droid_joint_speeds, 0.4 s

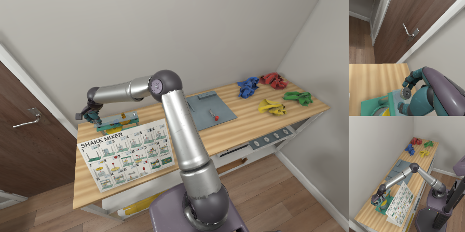R joints -4 54 42 71 -39 32 3, 630 343 223, -1 -3 -100, 69 72 -3, 34, tips 15 22 125, 24 72 126, 7 71 125, -10 40 63, -21 39 57. Torso joints 810. Base. Camera 15 126 833, 61 -25 -75, -37 -93 0

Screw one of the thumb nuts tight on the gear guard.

[-0.15, 0.68, 0.73, -1.10, 0.20, 1.44, -2.18, 0.77, 0.000, 0.018, 0.000, 0.000, -0.018, 0.000, 0.000, -0.014, 0.000, 0.000, 0.000, 0.005, -0.001, 0.000, 0.006, 0.000, 0.000, 0.000, 0.000]
